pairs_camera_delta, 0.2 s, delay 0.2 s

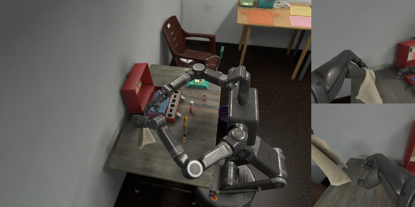R -38 94 1779, -8 99 -11, -99 -7 12, 40, tips 15 20 124, 21 74 125, 4 74 125, -13 76 121, -27 77 109. L -104 107 1553, -9 22 97, 97 23 4, 0, tips 15 -40 125, 22 -51 126, 8 -51 126, -13 -47 122, -28 -49 109. Base. Camera 2257, -4 -71 -71

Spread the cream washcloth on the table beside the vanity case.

R: position x=-13 y=+21 z=-17 rotation rx=-1.7 ry=+0.5 rz=+1.4 grip=+1 thumb thumb_x=+0 thumb_y=-1 thumb_z=+0 index index_x=+0 index_y=+0 index_z=+0 middle middle_x=+0 middle_y=+1 middle_z=+0 little little_x=+0 little_y=+1 little_z=+0 | L: position x=+4 y=-3 z=+1 rotation rx=+0.3 ry=+4.2 rz=+4.0 grip=+1 thumb thumb_x=+6 thumb_y=-46 thumb_z=-28 index index_x=-3 index_y=+27 index_z=-14 middle middle_x=-4 middle_y=+12 middle_z=-7 ring ring_x=+0 ring_y=+0 ring_z=+0
